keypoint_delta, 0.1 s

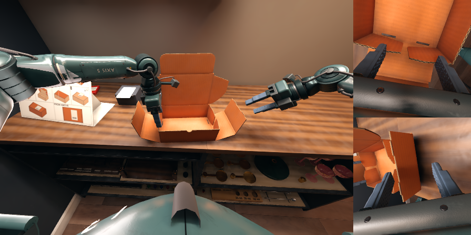R 313 299 399, -64 71 30, 76 65 9, 64. L -72 338 380, 10 99 -1, 6 -1 -100, 82. Base. Head 3 42. Camera 1330, 0 67 74, 100 0 0

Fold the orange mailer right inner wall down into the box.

R514561507490463516471482506 L500509499500500499500500499 B500500500 E500499
